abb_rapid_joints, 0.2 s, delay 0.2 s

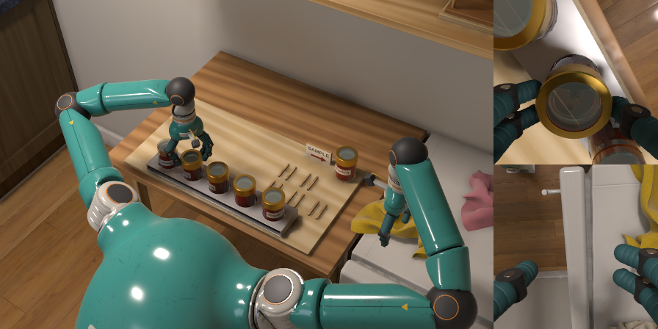R joints 132 103 -68 116 121 -111 49, 378 -336 213, 0 0 -100, 100 0 0, 63, tips 0 -41 146, 12 40 146, -12 40 147. L joints 97 88 -42 128 -70 103 -147, 392 253 102, 0 0 -100, -82 57 0, 52, tips 0 35 144, 12 -35 146, -12 -34 146. Torso joints 364. Base. Camera -513 -597 1383, 55 40 -73, 56 -83 -4
T_ROB_R: MoveAbsJ [132.0,102.9,-67.7,115.6,121.2,-111.3,49.4], vmax, fine, tool0;
T_ROB_R: g_MoveTo 63.2;
T_ROB_R: Set_thumb [0.0,-40.7,145.8];
T_ROB_R: Set_index [11.5,39.6,146.4];
T_ROB_R: Set_middle [-11.5,39.5,146.5];
T_ROB_L: MoveAbsJ [97.4,87.8,-42.0,127.5,-70.2,102.8,-147.4], vmax, fine, tool0;
T_ROB_L: g_MoveTo 52.3;
T_ROB_L: Set_thumb [0.0,34.7,144.5];
T_ROB_L: Set_index [11.5,-35.1,146.5];
T_ROB_L: Set_middle [-11.5,-34.3,146.2];
Set_torso [363.9];
Set_base [0.0,0.0,0.0];

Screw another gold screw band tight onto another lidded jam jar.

T_ROB_R: MoveAbsJ [132.0,103.0,-67.7,115.6,121.2,-111.3,49.4], vmax, fine, tool0;
T_ROB_R: g_MoveTo 63.5;
T_ROB_R: Set_thumb [0.0,-41.0,145.8];
T_ROB_R: Set_index [11.5,39.5,146.4];
T_ROB_R: Set_middle [-11.5,39.9,146.6];
T_ROB_L: MoveAbsJ [98.6,87.4,-41.5,126.6,-69.1,104.2,-147.0], vmax, fine, tool0;
T_ROB_L: g_MoveTo 64.6;
T_ROB_L: Set_thumb [0.0,42.4,145.5];
T_ROB_L: Set_index [11.5,-42.0,146.7];
T_ROB_L: Set_middle [-11.5,-42.1,146.3];
Set_base [0.0,0.1,0.0];
